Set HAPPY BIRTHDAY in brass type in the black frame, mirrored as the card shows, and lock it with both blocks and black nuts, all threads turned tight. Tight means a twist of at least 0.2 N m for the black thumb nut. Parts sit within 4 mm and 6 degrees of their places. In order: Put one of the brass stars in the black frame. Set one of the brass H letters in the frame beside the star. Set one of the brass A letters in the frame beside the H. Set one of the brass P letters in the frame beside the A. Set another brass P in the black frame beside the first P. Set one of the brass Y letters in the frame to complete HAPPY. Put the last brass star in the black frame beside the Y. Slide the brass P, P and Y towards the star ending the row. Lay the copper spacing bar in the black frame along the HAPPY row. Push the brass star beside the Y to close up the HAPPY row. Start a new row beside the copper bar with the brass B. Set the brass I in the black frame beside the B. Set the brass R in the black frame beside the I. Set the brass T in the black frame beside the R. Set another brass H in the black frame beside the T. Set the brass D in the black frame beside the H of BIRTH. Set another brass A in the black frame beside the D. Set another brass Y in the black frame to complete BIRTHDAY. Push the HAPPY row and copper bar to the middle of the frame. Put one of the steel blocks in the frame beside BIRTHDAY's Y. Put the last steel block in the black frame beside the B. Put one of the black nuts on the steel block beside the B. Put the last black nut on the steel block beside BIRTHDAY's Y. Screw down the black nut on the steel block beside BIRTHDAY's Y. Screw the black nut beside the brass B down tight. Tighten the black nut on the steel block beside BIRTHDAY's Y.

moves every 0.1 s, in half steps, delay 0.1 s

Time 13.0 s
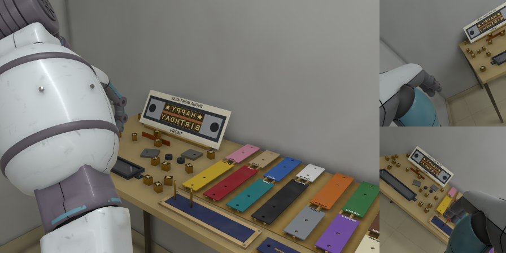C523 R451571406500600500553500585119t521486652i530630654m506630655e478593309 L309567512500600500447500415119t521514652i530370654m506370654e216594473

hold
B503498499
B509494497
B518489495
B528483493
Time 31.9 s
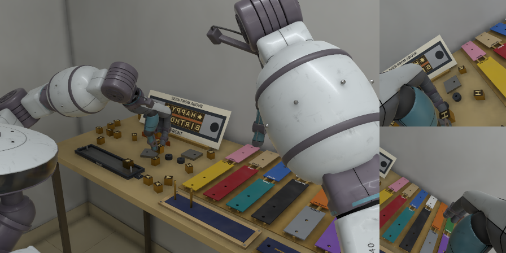C523 R543571417500600500564500577119t521486652i530630654m506630655e556593317 L474619502503600503432504427003t521459653i524426654m509446580e351605526

L438484515498578499500
L438488515498578499500
L440488516496580498500
L439488518496580498500e444534487
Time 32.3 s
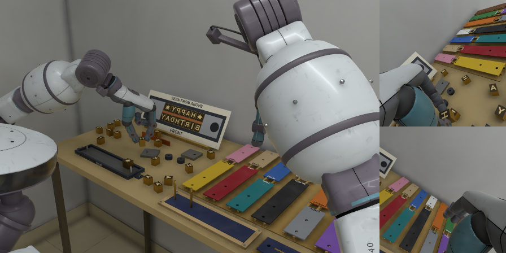C523 R543571417500600500564500577119t521486652i530630654m506630655e556592317 L461615505504600501403504476003t521459653i524426654m509445579e332614524

L439492518498578499500e459526490
L440498516497578501500e480526495
L442508515497576501500e494528499
L457536511497558501500e492530498
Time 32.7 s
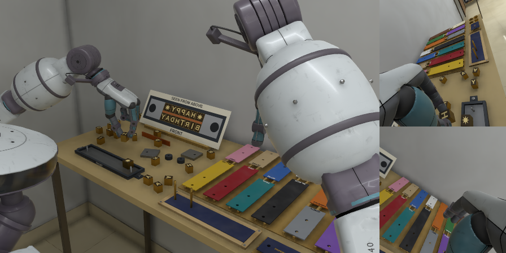C523 R543571417500600500564500577119t521486652i530630654m506630655e556592317 L448614509504600499406504534003t521459653i524426654m509445579e326620522

L474562508496536503500e488532497
L488564503498518504500e486526496
L496550500
L498526499
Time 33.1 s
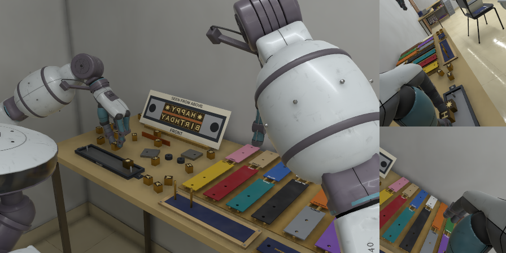C523 R543571417500600500564500577119t521486652i530630654m506630655e556593317 L443625510503600497417504555003t521459653i524426654m509445579e323626522

L500508500
hold
hold
L501512503498500499500
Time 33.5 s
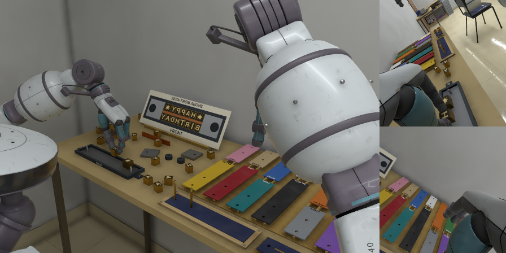C523 R543571417500600500564500577119t521486652i530630654m506630655e556593317 L442627510503600497417504555003t521459653i524426654m509445579e323626522

L500522504
L499528502498500499500
L500526500
L502518501
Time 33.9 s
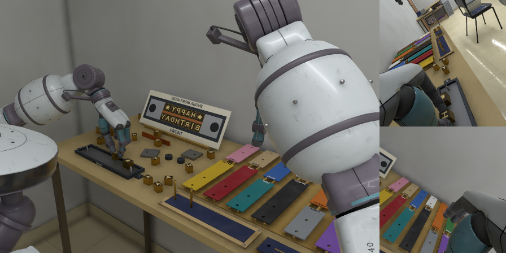C523 R543571417500600500564500577119t521486652i530630654m506630655e556593317 L443633511503600496417505555003t521459653i524426654m509445579e321629521

L503510504
L503504504
L503502504
hold
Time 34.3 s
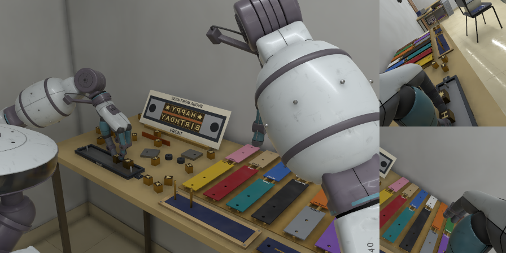C523 R543571417500600500564500577119t521486652i530630654m506630655e556593317 L443634511503600496417505555003t521459653i524426654m509445579e321629521

hold
hold
L500500500501500498500t501495499i501505499
Lt501500500i500501500
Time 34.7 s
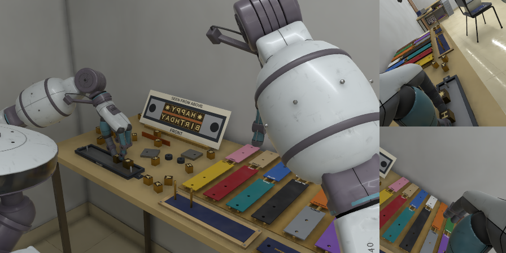C523 R543571417500600500564500577119t521486652i530630654m506630655e556593317 L443634511504600496417505555004t522460653i524426655m509445579e321629521

L498500499503500499500t500501500i500499500
L500500500503500499500
L500498500t500501500i500499500
L500496500
